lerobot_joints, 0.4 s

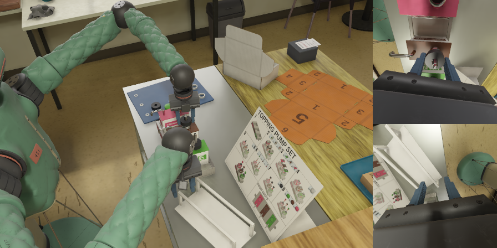R joints 120 61 -108 121 -74 90 -42, 640 -301 201, 0 0 -100, -99 -17 0, 46. L joints 109 36 -102 110 104 -84 162, 703 63 161, 0 0 -100, 100 -1 0, 45. Torso joints 521. Camera 597 -959 1082, 8 73 -68, 99 -16 -6
{"right_j1.pos": 119.6, "right_j2.pos": 61.2, "right_j3.pos": -107.9, "right_j4.pos": 120.7, "right_j5.pos": -74.4, "right_j6.pos": 89.9, "right_j7.pos": -42.3, "right_grip.pos": 42, "left_j1.pos": 109.4, "left_j2.pos": 35.7, "left_j3.pos": -102.0, "left_j4.pos": 110.4, "left_j5.pos": 104.2, "left_j6.pos": -83.9, "left_j7.pos": 161.8, "left_grip.pos": 41, "t1.pos": 520.6}

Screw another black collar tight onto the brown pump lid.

{"right_j1.pos": 119.6, "right_j2.pos": 61.2, "right_j3.pos": -107.9, "right_j4.pos": 120.7, "right_j5.pos": -74.3, "right_j6.pos": 89.9, "right_j7.pos": -42.3, "right_grip.pos": 42, "left_j1.pos": 107.7, "left_j2.pos": 35.9, "left_j3.pos": -101.5, "left_j4.pos": 111.0, "left_j5.pos": 102.3, "left_j6.pos": -83.8, "left_j7.pos": 138.8, "left_grip.pos": 38, "t1.pos": 520.1}
